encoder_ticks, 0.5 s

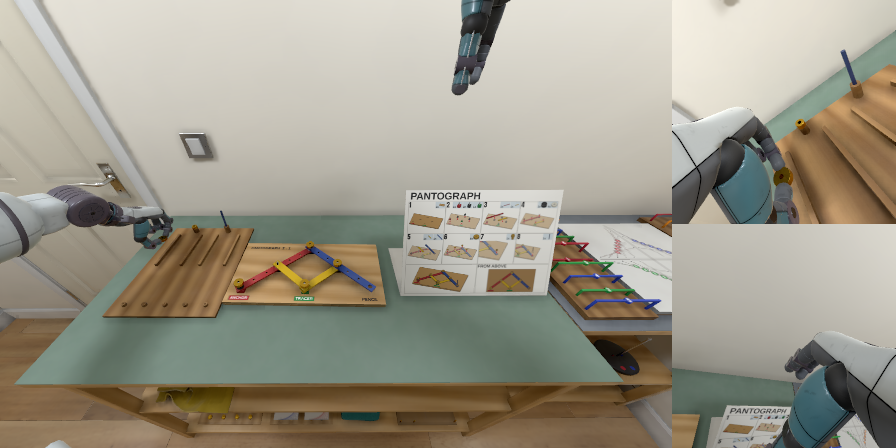R joints 137 29 -73 101 77 -105 74, 689 -13 528, 0 0 -100, 99 -11 0, 119, tips 21 -14 152, 30 130 154, 6 130 155. L joints 114 103 -105 98 73 -37 22, 524 780 46, 0 2 -100, -95 -31 -1, 8, tips 25 -37 133, 27 -76 135, 8 -54 80. Torso joints 455. Base. Camera 209 31 573, 72 27 -63, 35 -94 0
3608,2380,1213,3202,2924,855,2888,119,21,-14,152,30,130,154,6,130,155,3339,3225,850,3163,2884,1628,2294,8,25,-37,133,27,-76,135,8,-54,80,455,0,0,2048

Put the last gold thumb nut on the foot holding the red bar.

3611,2379,1214,3201,2924,853,2887,119,21,-14,152,30,130,154,6,130,155,3373,3220,890,3289,2982,1564,2102,0,25,-42,130,28,-71,132,8,-56,78,453,0,0,2048
